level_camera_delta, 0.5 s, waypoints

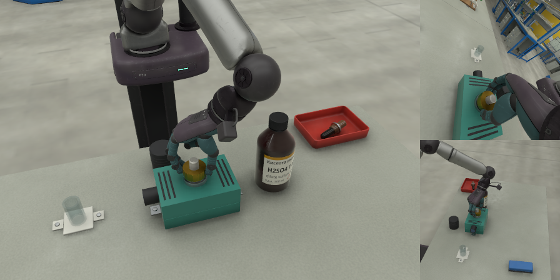R -47 486 517, 0 100 0, -97 0 24, 41, tips 15 18 124, 23 74 125, 6 73 125, -10 43 56, -22 42 51. Camera 587, -2 63 78, 100 3 0

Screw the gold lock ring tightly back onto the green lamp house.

R481499487499494500526t500485499i500515500m500516499r500499503l500499502
